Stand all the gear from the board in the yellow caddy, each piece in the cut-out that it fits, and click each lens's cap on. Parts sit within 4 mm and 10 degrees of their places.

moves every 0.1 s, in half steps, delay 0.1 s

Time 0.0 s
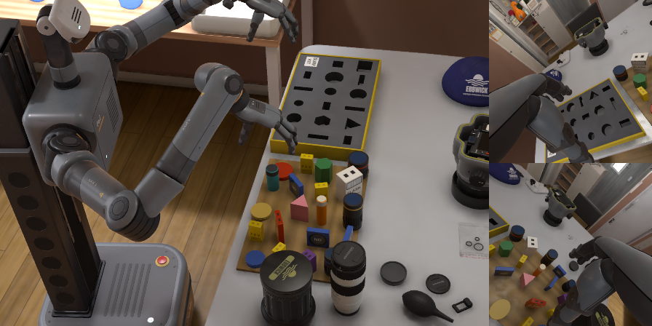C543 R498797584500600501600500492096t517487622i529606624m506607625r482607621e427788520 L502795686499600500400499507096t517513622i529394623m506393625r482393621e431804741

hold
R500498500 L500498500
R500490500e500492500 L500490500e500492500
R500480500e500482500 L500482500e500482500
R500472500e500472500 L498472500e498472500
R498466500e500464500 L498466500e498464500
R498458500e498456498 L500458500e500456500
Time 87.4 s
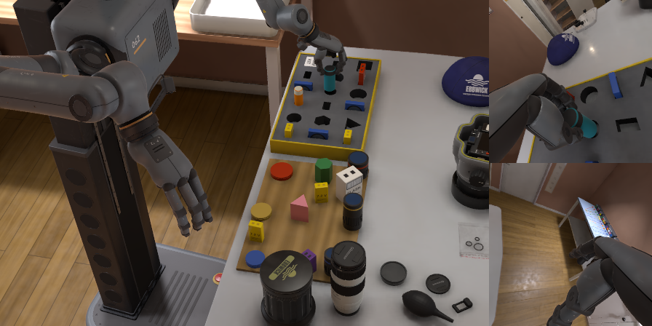C543 R463729473500600500564500423096t517487622i529606623m506607625r482607621e363692518 L544848717499600500401499483027t516477623i525433625m506433625r487458557e470729734

hold
hold
L500500500
L502504499
L501512498
L501518498e508514498
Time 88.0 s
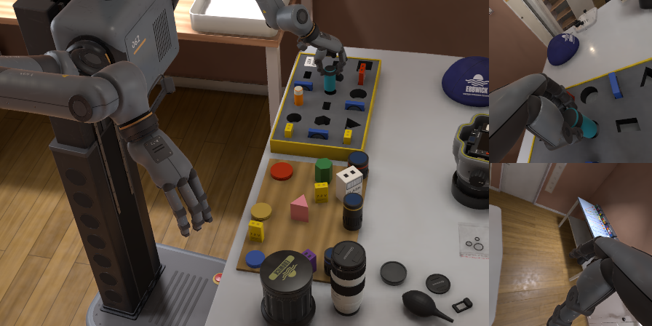C543 R463729473500600500564500423096t517487622i529606623m506607625r482607621e363692518 L544848717499600500401499483027t516477623i525433625m506433625r487458557e470730734

L502520499
L502524499
L498530501
L498524501
L500512500
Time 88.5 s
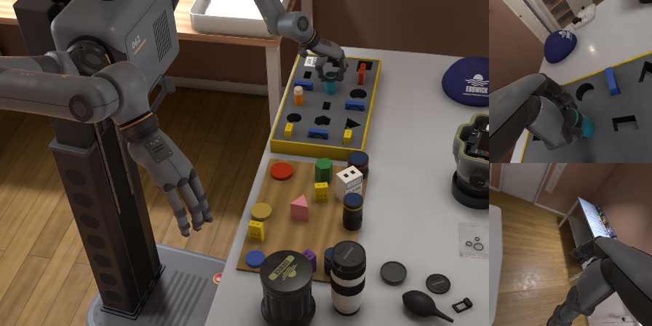C543 R463729473500600500564500423096t517487622i529606623m506607625r482607621e363692518 L545854716499600500401499483027t516477623i525433625m506433625r487458557e471735734

hold
L500498500t503484496m500508497r500499500
hold
hold
L500512500t501488498i500506499m500506498
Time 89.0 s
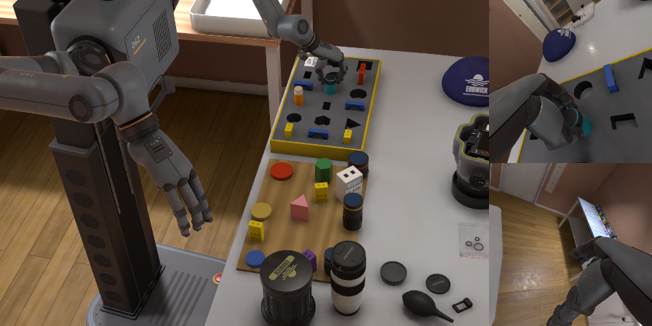C543 R463729473500600500564500423096t517487622i529606623m506607625r482607621e363692518 L545856716499600500401499483027t517477623i525433625m506433625r486457556e471737733

L500522500t500496499i500502499m500502499
L500518500t500501500i500499500m500499500
Lt500501500i500499500m500498500
Lt500501500i500498500m500498500
Lt500502500i500498500m500498500
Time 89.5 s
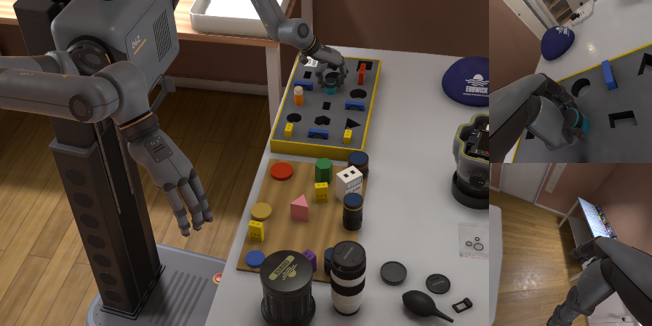C543 R463729473500600500564500423096t517487622i529606623m506607625r482607621e363692518 L545859716499600500401499483031t517479624i526431625m506432625r486457557e471740733

L498496501t500505500i501494500m500493500r500501501
L500490500t500510500i501489500m500488500r500501505
L499474498t500513500i501486500m500485500
L500460492t500509500r500501505
L501456465500502500500t500504500r500501505
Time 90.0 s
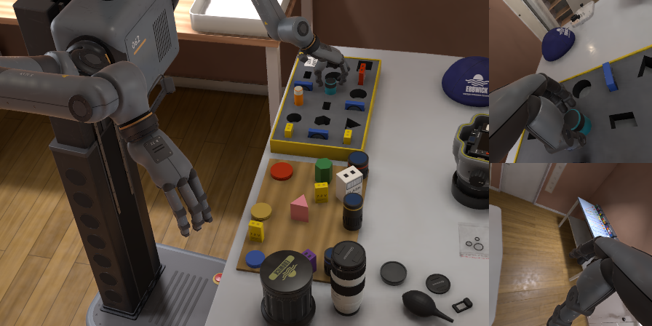C543 R463729473500600500564500423096t517487622i529606623m506607625r482607621e363692518 L545856716499600500401499483051t517488624i527420625m506420625r487458560e471738733

L503462433500504500500
L502476408500504500500r500501504
L505488395500506500500
L503496389500508500500
L503496387500508500500e530534481
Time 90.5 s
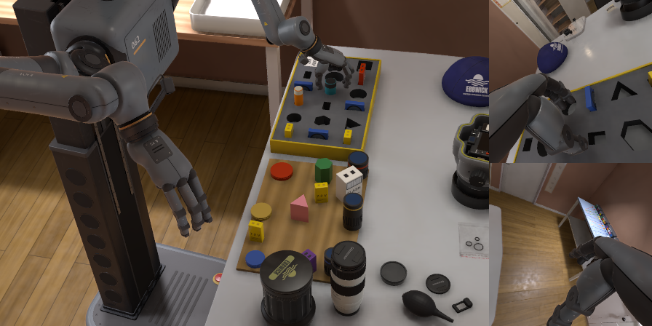C543 R462729473500600500564500423096t517487622i529606623m506607625r482607621e363692518 L545848698500600500401500486061t517492624i527415625m506414625r487460566e474734732

L503494387500506500500e534532478
L505494389500506500500
L503494387500506500500
L504494387500506500500
L505494389500508500500
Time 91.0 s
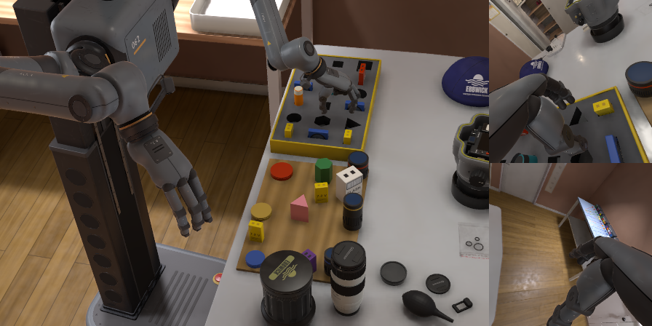C543 R462729473500600500564500423096t517487622i529606623m506607625r482607621e363692518 L546847667500600500400500492061t517492624i527415625m506414625r487460567e482744726

L503494389500508500500e539544454
L503494389500506500500e542542447
L503494389500506500500e540544440
L503496389500506500500e537542436
L505494389500506500500
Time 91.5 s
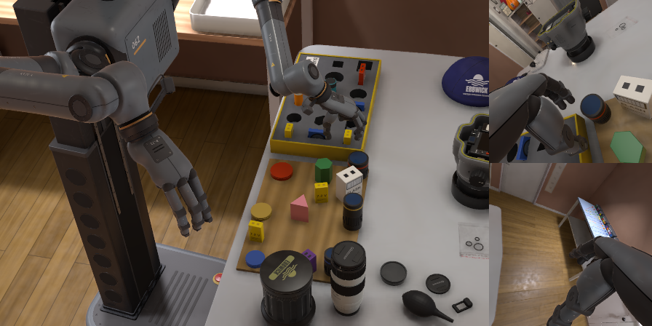C543 R463729473500600500564500423096t517487622i529606623m506607625r482607621e363692518 L547846637499600500400499499061t517492624i527415625m506414625r487460567e493757713

L503494387498508501500
L503494387498508501500
L503494389500506500500e529526415
L504494391500506500500e526518412
L504496399500506500500e519516416
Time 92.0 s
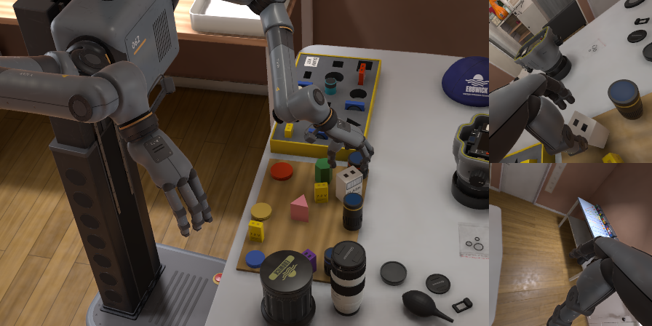C543 R463729473500600500564500423096t517487622i529606623m506607625r482607621e363692518 L548844607499600500400499505061t517492624i527415625m506414625r487460567e501767692

L503500412499506498500e511516425
L502508437e505514443
L500514461498502501500
L500512484
L501504496
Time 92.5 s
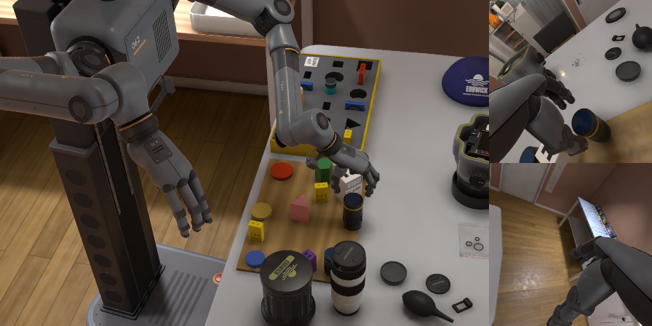C543 R462729473500600500564500423096t517487622i529606623m506607625r482607621e363692518 L549846587499600500400499509061t517492624i527415625m506414625r487460567e504770674

hold
hold
L500510500
L502520499
L502532499
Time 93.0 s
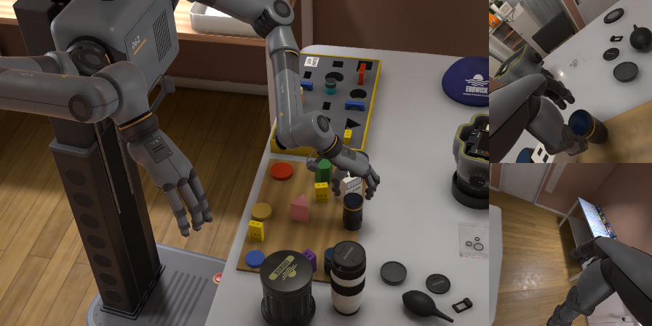C543 R462729473500600500564500423096t517487622i529606623m506607625r482607621e363692518 L549847586499600500400499509061t517492624i527415625m506414625r487460567e504771673

L500538500
L499532502
L500516500
L502506499
L500502500
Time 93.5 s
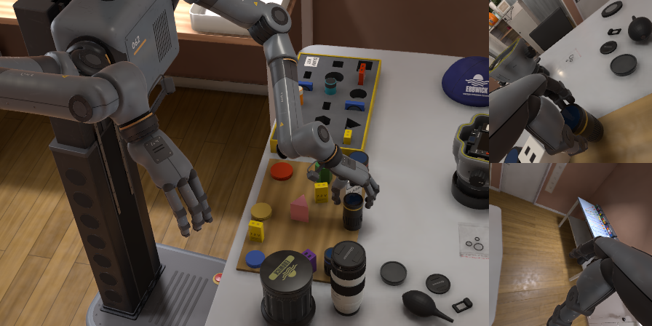C543 R463729473500600500564500423096t517487622i529606623m506607625r482607621e363692518 L549854586498600500400499509061t517492624i527415625m506414625r487460567e502774671

hold
hold
Lt500498500i500502500m500503500
Lt500495500i500504500m500505500
Lm500505500
Lt500496500i500504500m500506500
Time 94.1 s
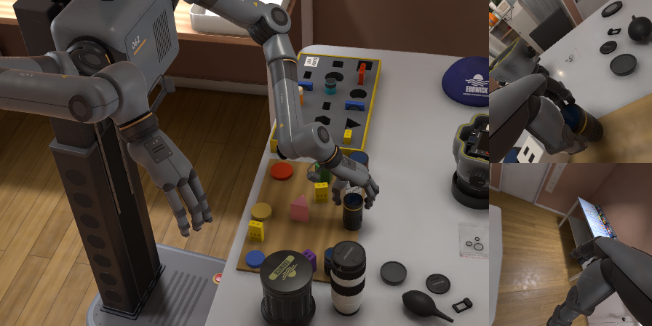C543 R463729473500600500564500423096t517487622i529606623m506607625r482607621e363692518 L549855586499600500400499509055t517489624i527417625m506418625r487460567e502774671

Lt500496500i500505500m500506500
Lt500496500m500506500
Li500505500m500506500
Lt500501500i499506500m500501499
Li499506500
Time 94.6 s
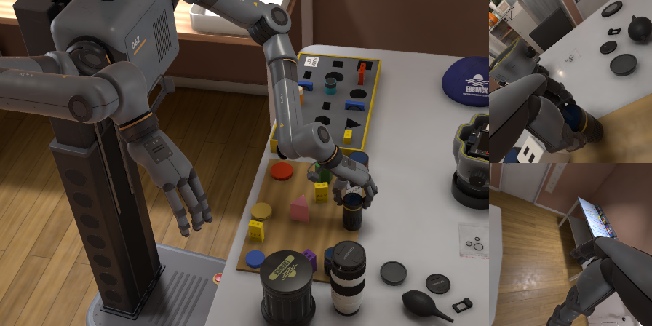C543 R463729473500600500564500423096t517487622i529606623m506607625r482607621e363692518 L549855586499600500400499509046t517486624i526423625m506424626r487460567e502774671

Lt500495499i500502499m500504498
Lt501483498i500505499m500509498r500500497
Lt502475495i499508498m500512497
L500496500t502474495i499510498m500512497r500500497
L500480500i499512498m500513497r500500497
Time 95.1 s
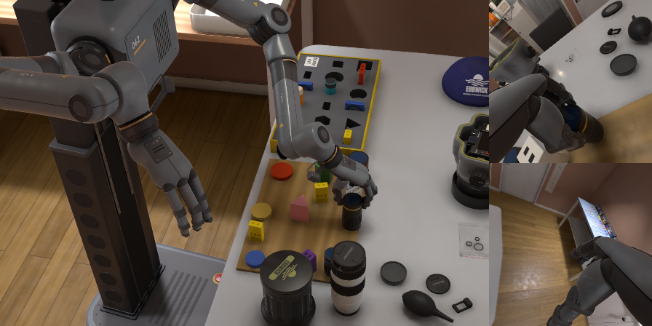C543 R463729473500600500564500423096t517487622i529606623m506607625r482607621e363692518 L549855586499600500400499509043t517484623i526425625m506425624r487460564e502774671

L501460502r500500497e512480513
L502436508r500500497e517470524
L502418516r500500497e518466535
L502408529e516462545
L505406540m500513496r500499497e515456554
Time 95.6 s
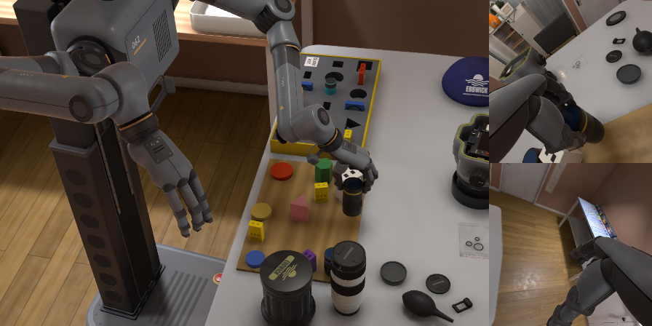C543 R463729473500600500564500423096t517487622i529606623m506607625r482607621e363692518 L550840588499600499400499509042t517484624i526426625m506426625r487460560e505769676

L508418558e507456564
L510436574e497458573
L511466592t501475495r500499499e485464581
L513492602e475468583
L514506606e468468581
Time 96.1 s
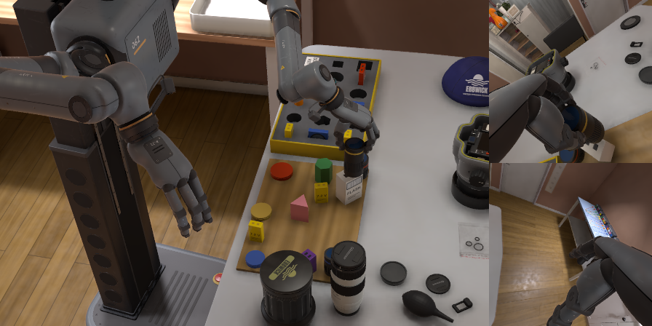C543 R463729473500600500564500423096t517487622i529606623m506607625r482607621e363692518 L552824607499600500400499509042t517484624i526426625m506426625r487458557e505758694

L514510606e465464576
L512510606e463458570
L512510605
L514508604
L514508606
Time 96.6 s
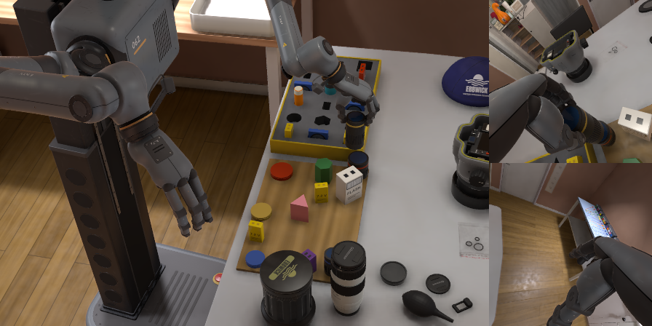C543 R463729473500600500564500423096t517487622i529606623m506607625r482607621e363692518 L555826636498600499400499509042t516484623i526426625m506426625r487458557e495748714

L514510606
L514510604
L512508606e465452532
L512508606e471454524
L514508604
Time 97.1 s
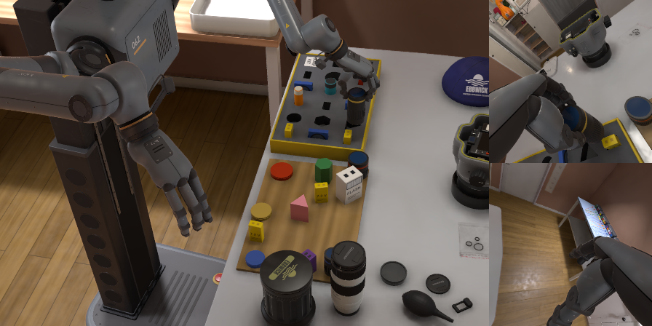C543 R463729473500600500564500423096t517487622i529606623m506607625r482607621e363692518 L559829664498600499400498509042t516484623i526426625m506426625r487458557e485736726

L514510606
L514510606
L514510604
L512512605
L511520603
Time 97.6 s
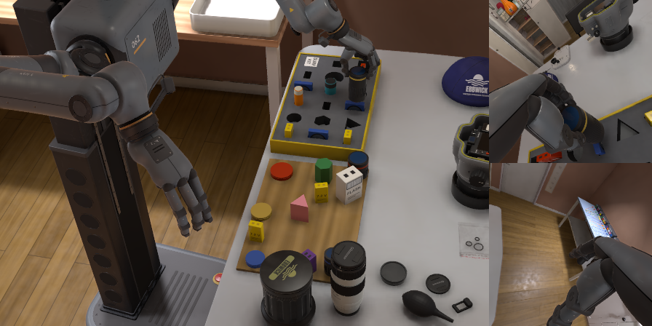C543 R463729473500600500564500423096t517487622i529606623m506607625r482607621e363692518 L563832693498600499400498509042t516484623i526426625m506426625r487458557e478728730

L511532586t503475495m500514496r500499499
L510540566
L505540542501498498500
L502534522
L500520508
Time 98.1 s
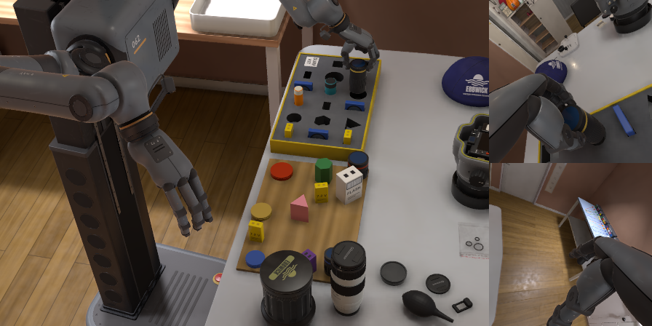C543 R463729473500600500564500423096t517487622i529606623m506607625r482607621e363692518 L565841711499600500400499508042t517484624i526426625m506426625r486457556e476733731

L500504500500500500500
L499498498
hold
L502500499
L504506499502500499500
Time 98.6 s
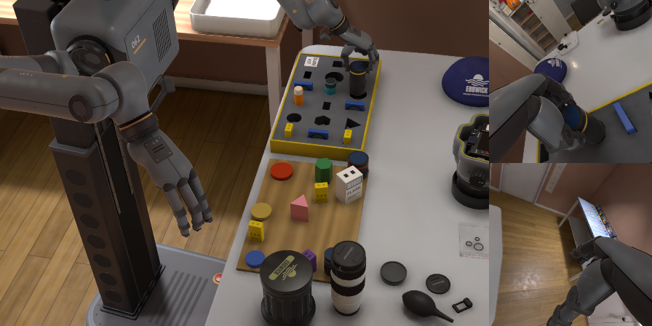C543 R463729473500600500564500423096t517487622i529606623m506607625r482607621e363692518 L565843711499600500400499508042t517485624i526426625m506426625r486457556e476736731

L506514498
L504520499
L502522499
L500526500
L501528502
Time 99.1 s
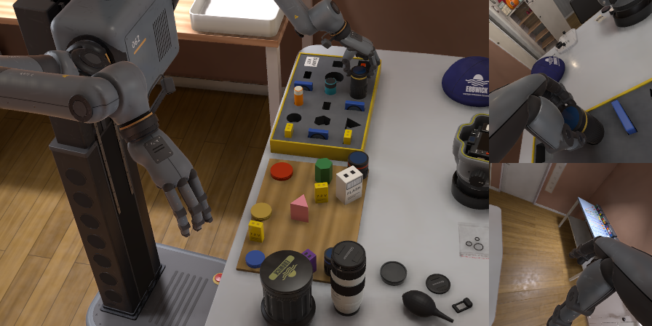C543 R463729473500600500564500423096t517487622i529606623m506607625r482607621e363692518 L566847711499600500400499508042t517485624i526426625m506426625r486457556e477740730

L498520501
hold
L500498500
hold
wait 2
L500512500t501487498i500506499m500507498
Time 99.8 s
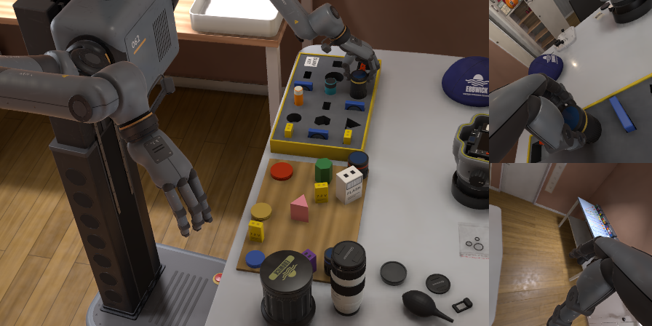C543 R463729473500600500564500423096t517487622i529606623m506607625r482607621e363692518 L566851711499600501400499508042t517485624i526426625m506426625r486457556e477744730

L500522500t500501500i500501500m500501500
L500518500i500499500m500499500
Lt500501500i500498500m500498500
Lt500501500i500497500m500497500
Lt500502500i500497500m500497500
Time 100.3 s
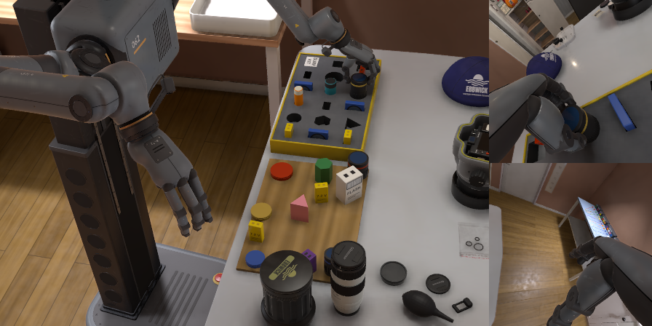C543 R463729473500600500564500423096t517487622i529606623m506607625r482607621e363692518 L566854711499600501400499508047t517487624i526424625m506424625r486457556e477747729

L500496500t500507500i501491500m500491500r500501504
L500490500t500509500i501489500m500488500r500503506
L499474498t500506500r500502507
L498460494r500501506
L496456470m500499500r500500505e507454504
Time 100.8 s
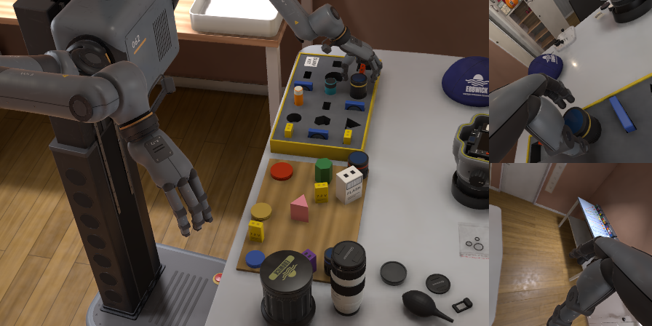C543 R463729473500600500564500423096t517487622i529606623m506607625r482607621e363692518 L566850711499600501400499508067t517495624i527412625m506412625r487460562e477745729

L493462444
L490480418
L487502398
L487512390
L489512391
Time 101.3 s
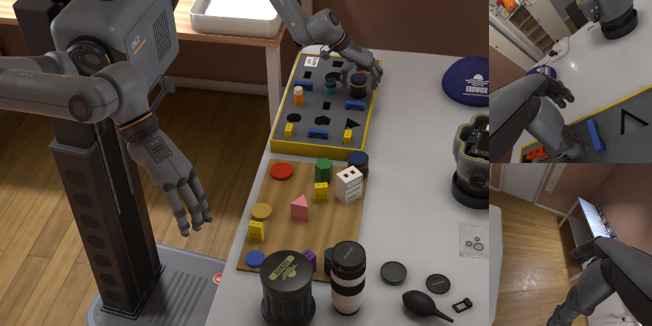C543 R462729473500600500564500423096t517487622i529606623m506607625r482607621e363692518 L564845691499600501400499508068t517496624i527412625m506411625r487460566e479739729

L489512391
L487512392e528538472
L487512392
L490512393
L487514392498500501500
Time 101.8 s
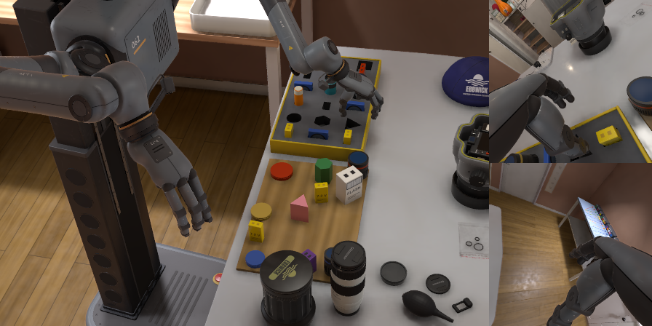C543 R463729473500600500564500423096t517487622i529606623m506607625r482607621e363692518 L560848662499600501400499508068t517496624i527412625m506411625r487460566e486750722

L487512392
L488512402e526542451
L491514415
L494520441
L494522464
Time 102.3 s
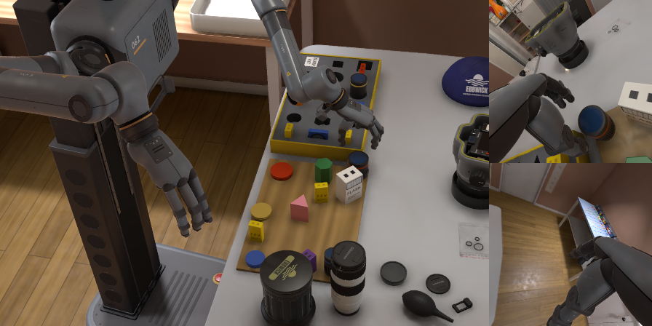C543 R462729473500600500564500423096t517487622i529606623m506607625r482607621e363692518 L558852636499600500400499508068t517496624i527412625m506411625r487460566e492762710

L498514486
hold
hold
hold
L499508498
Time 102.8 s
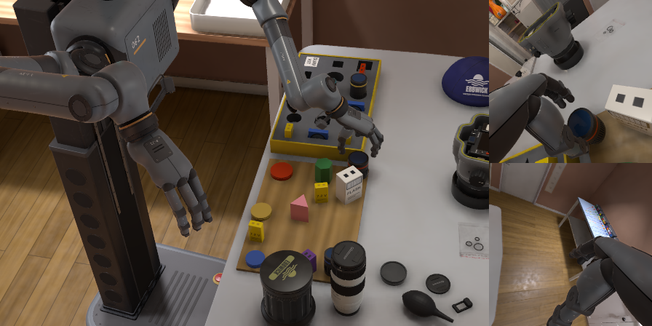C543 R462729473500600500564500423096t517487622i529606623m506607625r482607621e363692518 L557855633499600500400499508068t517496624i527412625m506411625r487460566e493766706

L499520498
L499532498
L501538502
L498530501
L500518500
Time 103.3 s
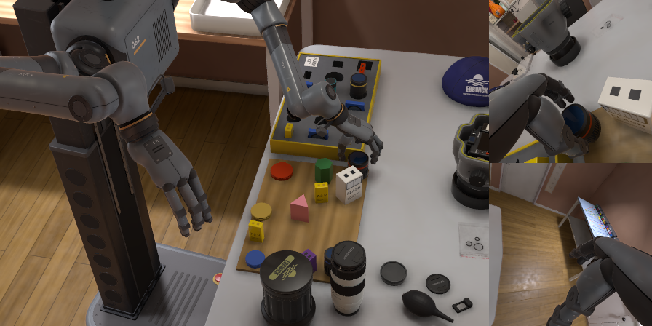C543 R463729473500600500564500423096t517487622i529606623m506607625r482607621e363692518 L557862633499600500400499508068t517496624i527412625m506411625r487460566e492769704

hold
L501502502
hold
hold
Lt500497500i500502500m500503500
Lt500495500i500504500m500505500
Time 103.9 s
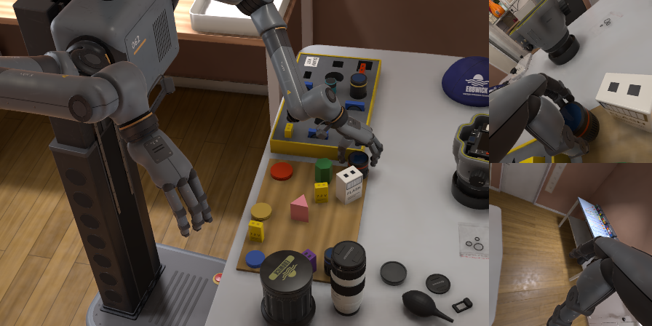C543 R463729473500600500564500423096t517487622i529606623m506607625r482607621e363692518 L557863633499600500400499509068t517496624i527412625m506411625r487460566e492771703

hold
Lt500495500i500504500m500505500
Lt500496500i500504500m500505500
Lt500496500i500505500m500505500
Lt500496500i500505500m500506500
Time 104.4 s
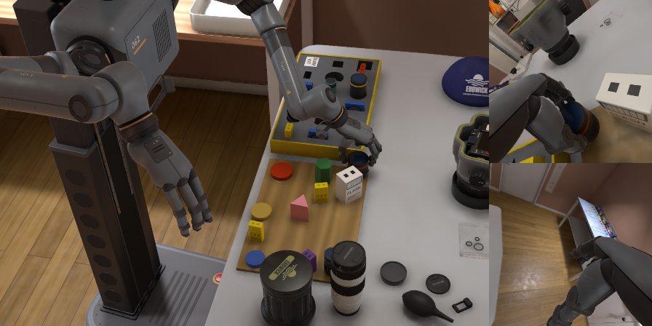C543 R463729473500600500564500423096t517487622i529606623m506607625r482607621e363692518 L557863633499600500400499509055t517489624i527418625m506419625r487460566e492771703

Lt500501500i500505500m500500499
Lt500495500i500501500m500502499
Lt500485498i500505499m500506498r500500498
Lt501476497i499509499m500511498r500500497
Lt502476496i499511498m500512497
L500496500t502475496i499513498m500514497r500500497
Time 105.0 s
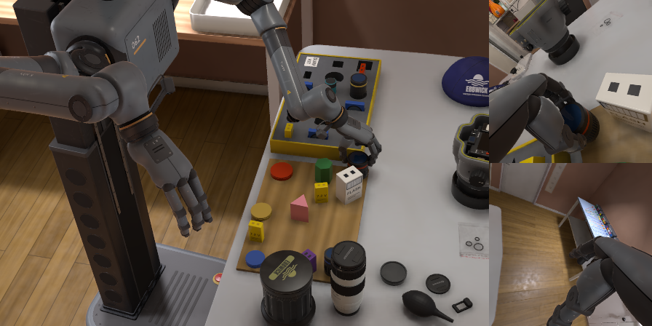C543 R463729473500600500564500423096t517487622i529606623m506607625r482607621e363692518 L557863633499600500400499509051t516487623i527420625m506420624r487459565e492771703

L500482500r500500497
L499462502e509474516
L499440511r500500497
L497424526
L496418545500498500500
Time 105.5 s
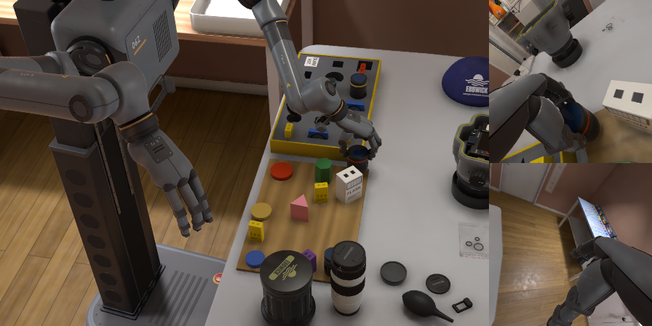C543 R463729473500600500564500423096t517487622i529606623m506607625r482607621e363692518 L557856634499600500400499508050t516487624i526421624m506421624r487459561e493766707

L494422562501496502500t503475495r500499498
L492438579501494502500e478428556
L492458591500492500500e471428553
L492474600500492500500r500499498
L490484602500492500500
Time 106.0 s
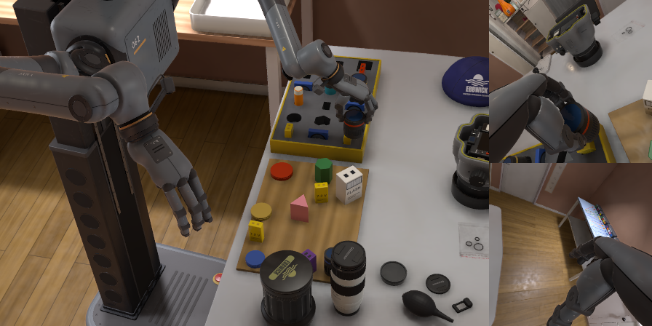C543 R463729473500600500564500423096t517487622i529606623m506607625r482607621e363692518 L556838652499600500400499504050t517487623i526421624m506421624r487458558e487748721

L493486603500492500500
L490486602500492500500
L491486604500492500500
L491486604501492502500
L491486604501492502500
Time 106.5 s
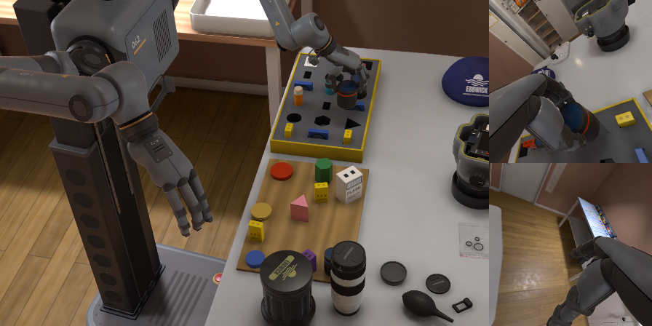C543 R463729473500600500564500423096t517487622i529606623m506607625r482607621e363692518 L553834680499600499400499497050t517487623i526421624m506421624r486458556e477732731

L493486603500492500500
L491488604500492500500
L491492604500492500500
L490502602500492500500
L492514600500492500500
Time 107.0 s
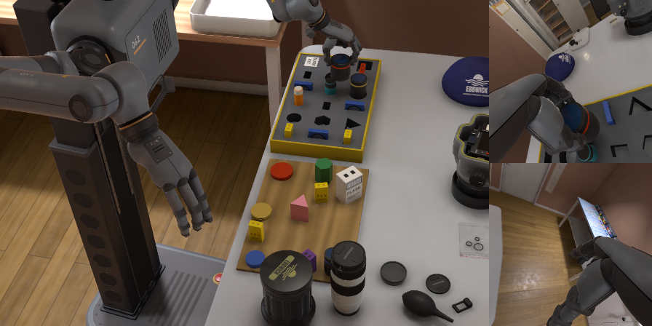C543 R463729473500600500564500423096t517487622i529606623m506607625r482607621e363692518 L551831708499600499401499489050t517487623i526421624m506421624r486458556e470719733

L494536593500492500500
L493556581500494500500
L494568562500496500500
L496566545500496500500
L496554524
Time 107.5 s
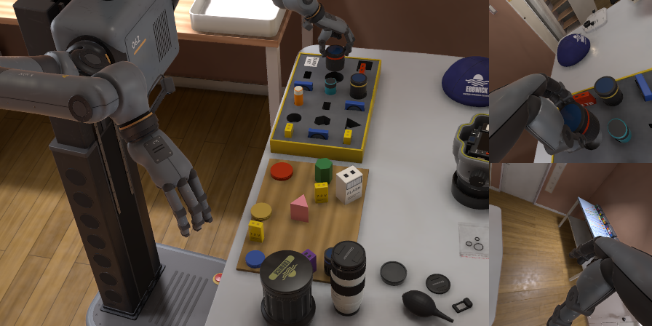C543 R463729473500600500564500423096t517487622i529606623m506607625r482607621e363692518 L549842731499600499401499483050t517487623i526421624m506421624r486458556e468727735

L498538509
L501518502
L502504499502500499500
L500498500
hold
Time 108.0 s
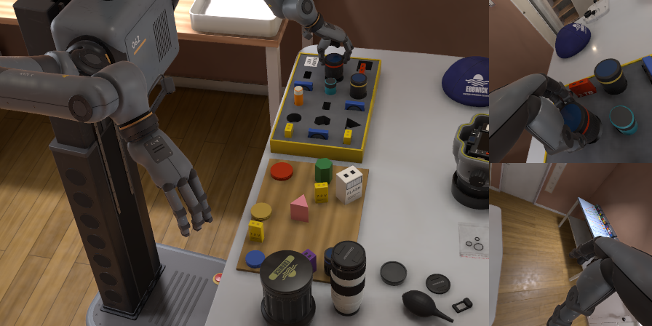C543 R463729473500600500564500423096t517487622i529606623m506607625r482607621e363692518 L549851734499600499402499482050t517487623i526421624m506421624r486458556e466737736

hold
hold
L502508499502500499500
L504516499e509512495
L502520499e509518495
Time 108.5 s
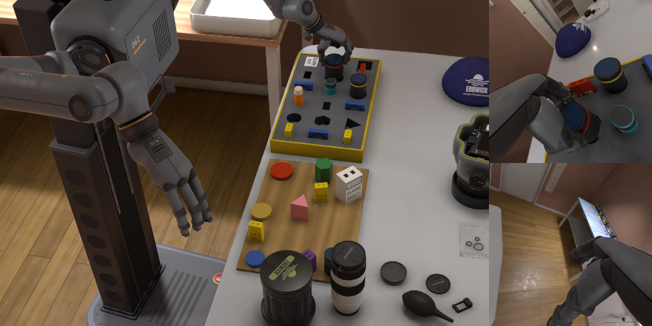C543 R462729473500600500564500423096t517487622i529606623m506607625r482607621e363692518 L549851734499600500402499482050t517487623i526421624m506421624r486458556e467737735

L500522500
L498528501
L500530500
L500518500
hold
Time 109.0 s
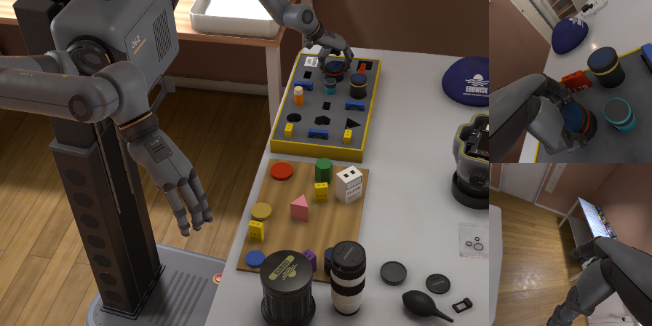C543 R463729473500600500564500423096t517487622i529606623m506607625r482607621e363692518 L549858734499600500402499482050t517487623i526421624m506421624r486458556e467744734

hold
hold
L500512500t502487499i499506500m500507499
L500522500t500499500i500501500m500501500
L498518501t500501500i500499500m500499500
Lt500501500i500499500m500498500
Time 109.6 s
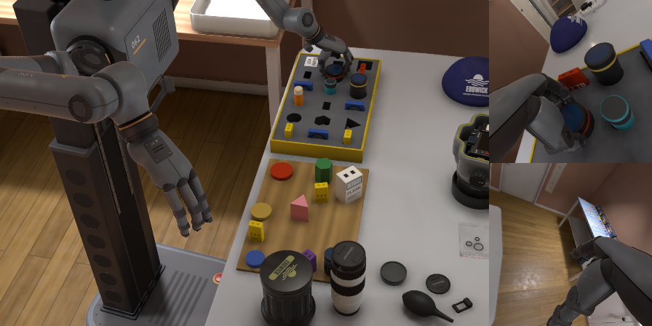C543 R462729473500600500564500423096t517487622i529606623m506607625r482607621e363692518 L549862734499600500402499482051t517488624i527420625m506421625r486458556e467748734

Lt500501500i500498500m500498500
L500498500t500502500i500497500m500497500
L500496500t500505500i501494500m500495500r500501504
L502490499t500504500i500496500r500502506
L500476500t500502500r500502508
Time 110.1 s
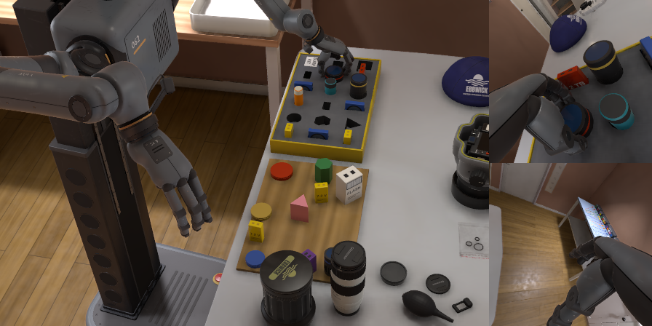C543 R462729473500600500564500423096t517487622i529606623m506607625r482607621e363692518 L549862734499600501402499482059t517491623i527416625m506417625r487458557e467748733

L499460496
L495442483500502500500t500499500r500500504
L494430464500504500500
L490432441500508500500r500500502
L488444418500514500500
